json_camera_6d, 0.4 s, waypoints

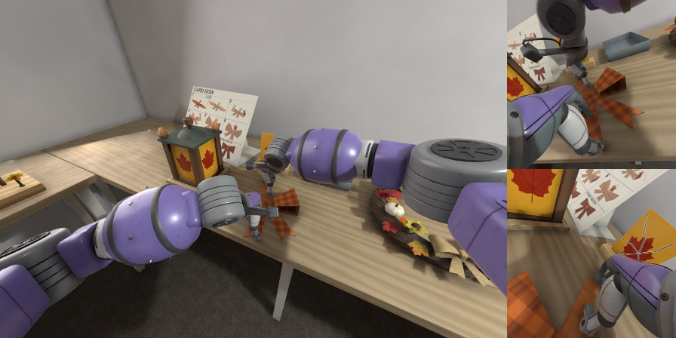R 45 70 619, 1 86 51, -10 -51 85, 30, tips 16 17 107, 16 79 107, 6 44 75, -10 40 66. L 13 153 465, 21 82 53, -11 56 -82, 32, tips 15 -14 124, 15 -79 125, 6 -44 74, -10 -40 66. Base. Camera 404, 0 -83 -56
{"right": {"position": [0.045, 0.070, 0.619], "rotation": [-0.995, 0.062, -0.083, -0.103, -0.509, 0.854], "gripper": 0.030, "thumb": [0.016, 0.017, 0.107], "index": [0.016, 0.079, 0.107], "middle": [0.006, 0.044, 0.075], "ring": [-0.010, 0.040, 0.066]}, "left": {"position": [0.013, 0.153, 0.465], "rotation": [0.971, -0.113, -0.209, -0.112, 0.559, -0.822], "gripper": 0.032, "thumb": [0.015, -0.014, 0.124], "index": [0.015, -0.079, 0.125], "middle": [0.006, -0.044, 0.074], "ring": [-0.010, -0.040, 0.066]}, "base": [0.000, 0.000, 0.000]}

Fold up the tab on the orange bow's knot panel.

{"right": {"position": [0.045, 0.071, 0.616], "rotation": [-0.995, 0.063, -0.082, -0.103, -0.620, 0.778], "gripper": 0.029, "thumb": [0.016, 0.017, 0.107], "index": [0.016, 0.077, 0.107], "middle": [0.006, 0.044, 0.075], "ring": [-0.010, 0.040, 0.066]}, "left": {"position": [0.013, 0.159, 0.468], "rotation": [0.972, -0.111, -0.206, -0.110, 0.558, -0.822], "gripper": 0.032, "thumb": [0.015, -0.014, 0.124], "index": [0.014, -0.079, 0.126], "middle": [0.006, -0.044, 0.075], "ring": [-0.010, -0.040, 0.066]}, "base": [0.000, 0.000, 0.000]}
